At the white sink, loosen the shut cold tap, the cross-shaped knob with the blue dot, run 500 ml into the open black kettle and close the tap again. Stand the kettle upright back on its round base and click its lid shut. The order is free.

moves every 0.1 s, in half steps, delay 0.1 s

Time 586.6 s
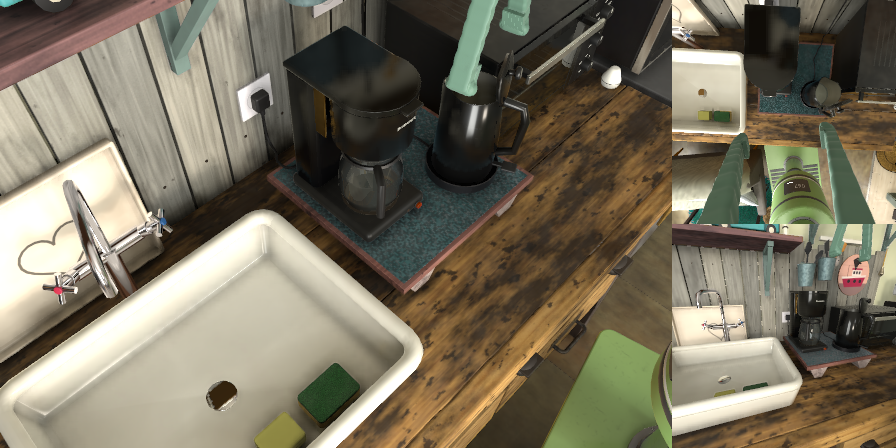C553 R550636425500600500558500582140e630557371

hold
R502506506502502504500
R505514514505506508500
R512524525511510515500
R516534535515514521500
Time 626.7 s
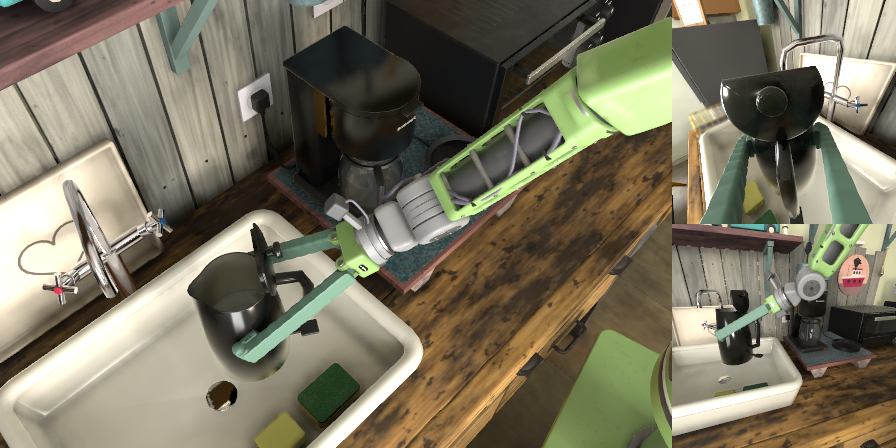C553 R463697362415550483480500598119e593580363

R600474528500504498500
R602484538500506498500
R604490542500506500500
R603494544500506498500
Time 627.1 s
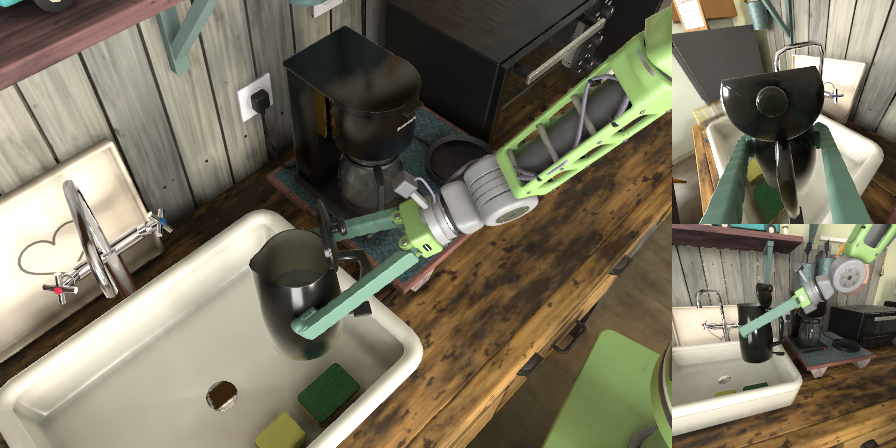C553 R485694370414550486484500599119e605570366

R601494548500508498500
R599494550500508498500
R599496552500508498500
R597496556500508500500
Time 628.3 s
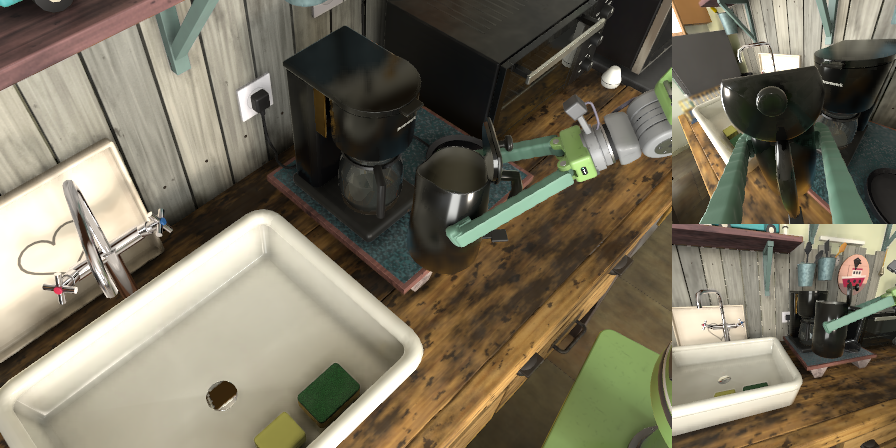C553 R545693411414550499499500600119e636560386

R582498575500512500500
R582498575500514498500
R580496575500516498500
R575498581500518500500
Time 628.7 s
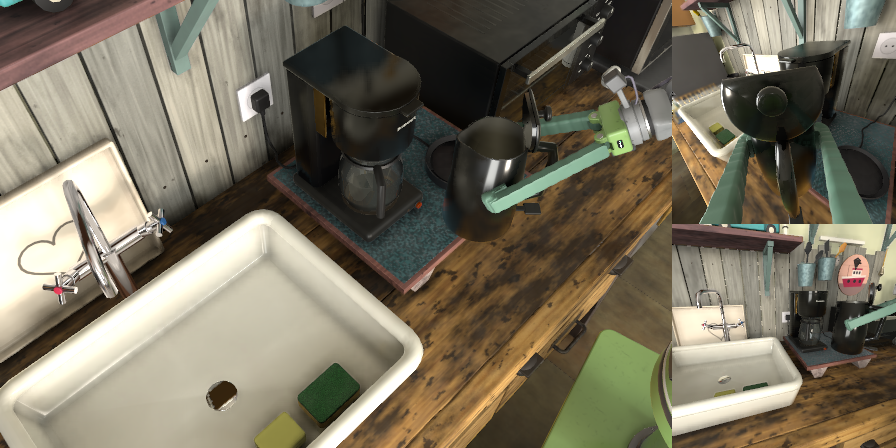C553 R562693428414550508509500600119e647560393

R563500586500520500500
R539504587500520498500
R515504587500522498500
R491506586498522500500
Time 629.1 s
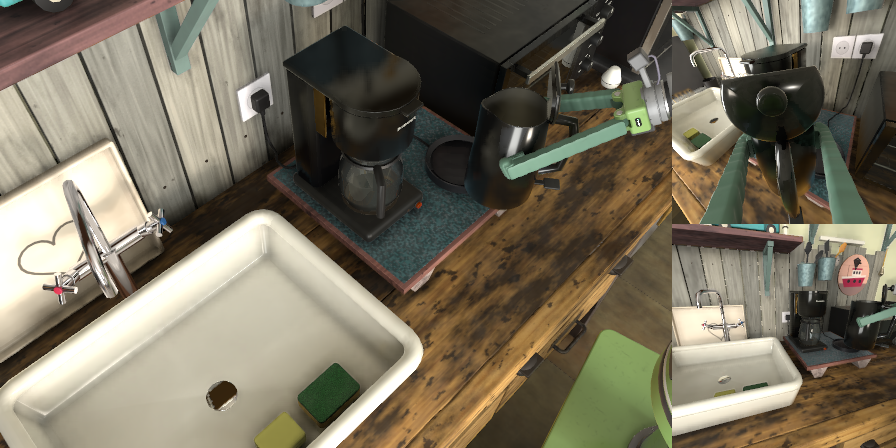C553 R571694448416550521523499597119e651562398

R475506583498520500500
R467508576498518498500
R464506568498514500500
R471508554500510500500
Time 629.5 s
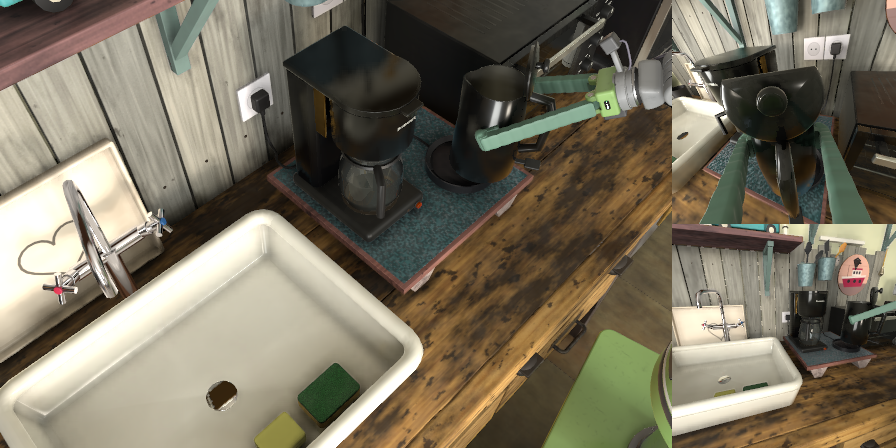C553 R564696466419550531536500593119e645567403

R479514541500508500500
R485520523
R489522509498502498500
R498514504
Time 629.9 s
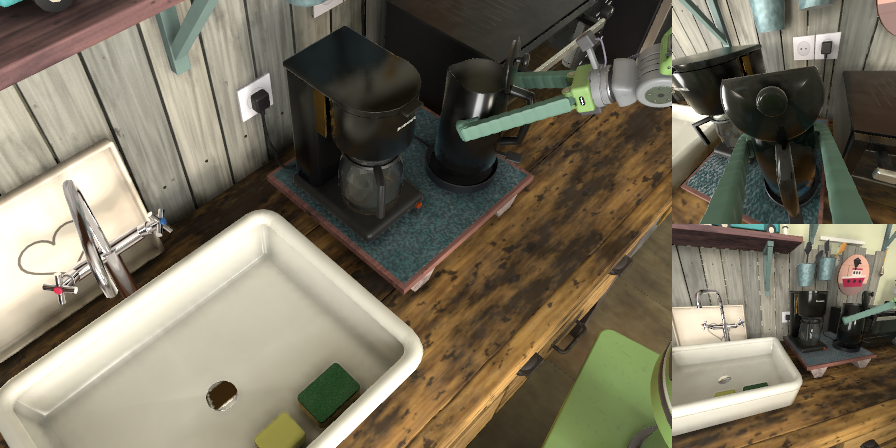C553 R559702473420550534539499592119e641572408

R502500498
hold
hold
hold
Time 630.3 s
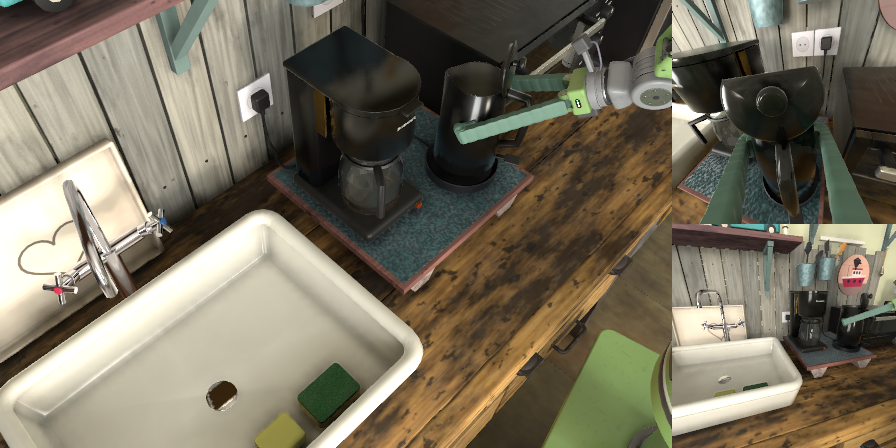C553 R559702473421550534540500592119e640572408

hold
R502496496
hold
hold
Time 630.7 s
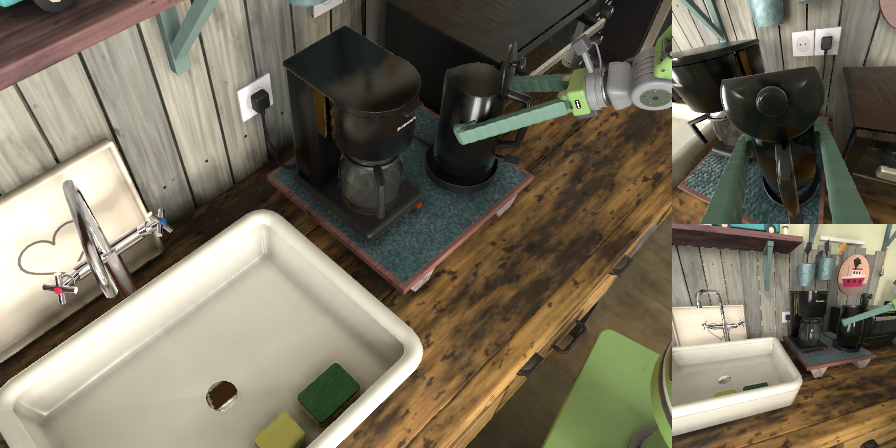C553 R559703472421550534540500592119e640572409

R502494498
hold
hold
R502502498
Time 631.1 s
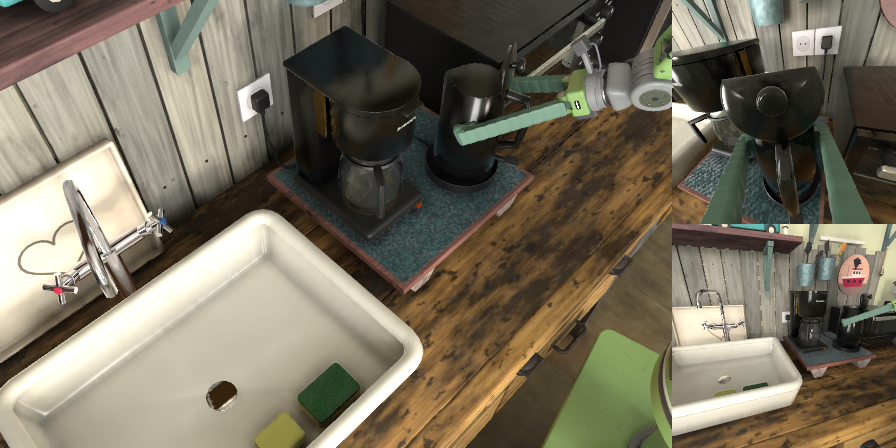C553 R559703472421550534540500592119e640572409

R502512498
R502514498
R502510498
R504508498
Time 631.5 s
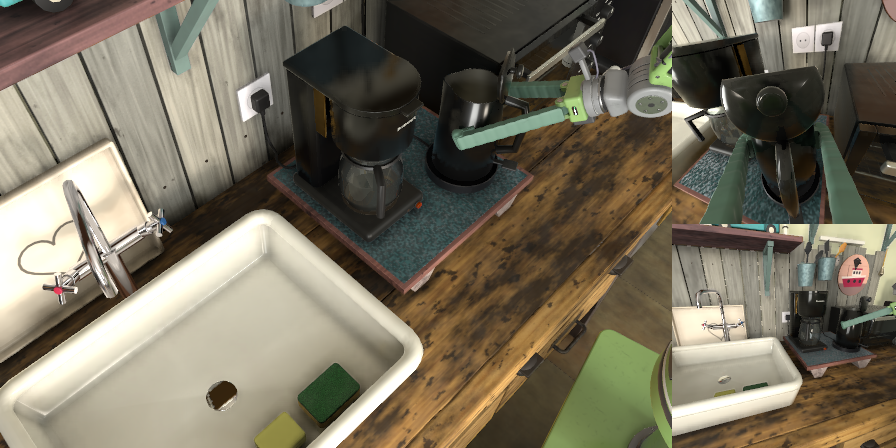C553 R559707472421550534540500592119e639575412

R502506498
hold
hold
R502494498500500500500
